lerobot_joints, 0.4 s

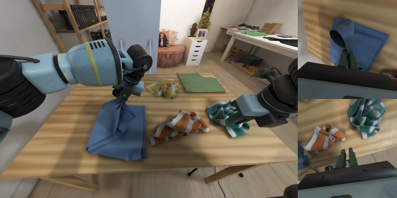R joints 148 75 -94 140 -85 93 72, 389 -309 440, 25 -3 -97, -13 -99 0, 11. L joints 134 7 -98 74 -90 109 61, 564 80 401, 3 42 -90, -6 -90 -43, 7. Torso joints 311. Base. Head -6 43. Camera 226 -8 717, 73 -7 -68, -10 -100 0
{"right_j1.pos": 148.1, "right_j2.pos": 75.3, "right_j3.pos": -94.5, "right_j4.pos": 139.7, "right_j5.pos": -85.2, "right_j6.pos": 93.1, "right_j7.pos": 71.8, "right_grip.pos": 10, "left_j1.pos": 133.7, "left_j2.pos": 6.7, "left_j3.pos": -97.7, "left_j4.pos": 74.3, "left_j5.pos": -90.3, "left_j6.pos": 109.0, "left_j7.pos": 61.1, "left_grip.pos": 6, "t1.pos": 310.9, "forward.pos": 0.0, "left.pos": 0.0, "turn_left.pos": 0.0, "pan.pos": -5.7, "tilt.pos": 42.9}

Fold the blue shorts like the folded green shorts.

{"right_j1.pos": 148.1, "right_j2.pos": 75.3, "right_j3.pos": -94.5, "right_j4.pos": 139.7, "right_j5.pos": -85.2, "right_j6.pos": 93.0, "right_j7.pos": 71.8, "right_grip.pos": 10, "left_j1.pos": 129.6, "left_j2.pos": -4.7, "left_j3.pos": -101.3, "left_j4.pos": 63.7, "left_j5.pos": -92.9, "left_j6.pos": 108.8, "left_j7.pos": 61.9, "left_grip.pos": 5, "t1.pos": 310.9, "forward.pos": -0.1, "left.pos": 0.2, "turn_left.pos": 0.0, "pan.pos": -5.6, "tilt.pos": 42.9}
